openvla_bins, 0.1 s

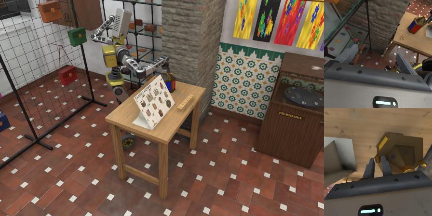R 29 -276 2180, 1 80 59, 18 -59 79, 20. L -382 -847 2536, 76 60 25, -26 64 -72, 110. Base. Camera 1223, -1 -81 -59

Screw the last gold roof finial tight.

128 128 128 128 124 125 46 128 128 128 128 128 128 255 128 128 128
